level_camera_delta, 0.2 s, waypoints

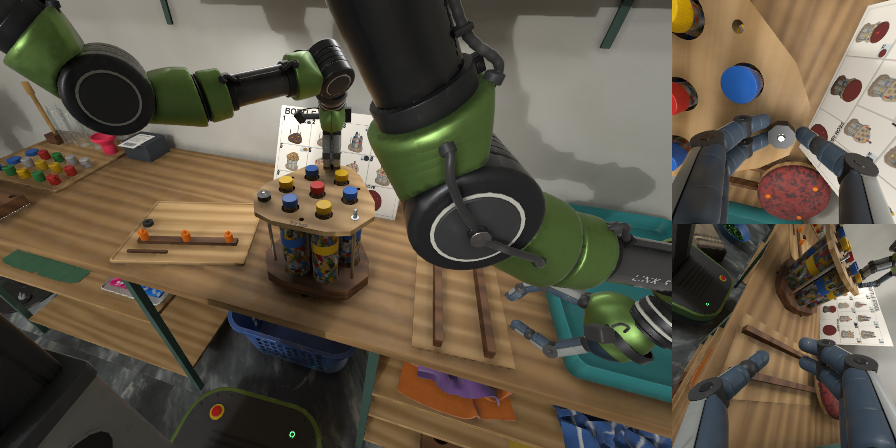R 302 426 291, -62 54 58, -3 -75 66, 32, tips 0 -25 145, 12 24 147, -12 24 147. L -6 367 677, 1 100 -2, 5 2 100, 27, tips 0 21 144, 12 -23 146, -12 -22 146. Base. Camera 604, 0 64 77, 100 0 0

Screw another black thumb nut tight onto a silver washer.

R500500500500500500499t500500500i500500500m500500500 L501499501501432500499t500500500i500500500m500500499 B500500500
